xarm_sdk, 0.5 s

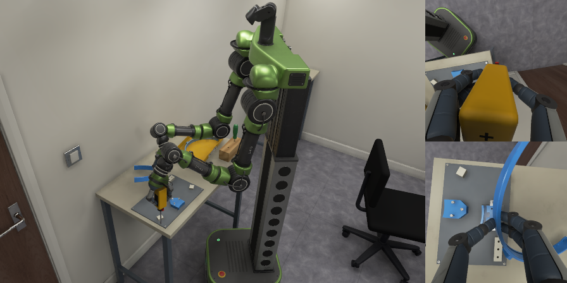R 510 14 984, 26 33 -91, 88 -46 8, 0, tips 0 -7 143, 12 10 147, -12 10 147. L 486 316 1092, 0 0 -100, 78 63 0, 35, tips 0 24 143, 12 -28 146, -12 -28 147. Base. Camera 365 1376 2132, -8 -82 -57, -100 7 4
right.set_servo_cartesian([510.4, 14.3, 983.6, 174.7, -24.0, 64.4])
right.set_gripper_position(0)
right.move_thumb(0.0, -6.8, 143.2)
right.move_index(11.5, 9.6, 146.9)
right.move_middle(-11.5, 9.9, 146.9)
left.set_servo_cartesian([485.7, 315.7, 1092.1, -179.9, 0.1, 128.7])
left.set_gripper_position(234)
left.move_thumb(0.0, 23.8, 143.3)
left.move_index(11.5, -28.1, 146.2)
left.move_middle(-11.5, -28.2, 146.5)
base.move(0.0, 0.0, 0.0)

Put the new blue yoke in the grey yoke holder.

right.set_servo_cartesian([473.1, 29.4, 964.0, 151.8, -21.0, 107.5])
right.move_thumb(0.0, 26.3, 120.2)
right.move_index(11.5, -24.4, 125.9)
right.move_middle(-11.5, -24.0, 125.9)
left.set_servo_cartesian([485.6, 315.5, 1093.2, -179.9, 0.2, 128.7])
left.set_gripper_position(135)
left.move_thumb(0.0, -12.3, 124.3)
left.move_index(11.5, 6.9, 132.2)
left.move_middle(-11.5, 6.4, 132.9)
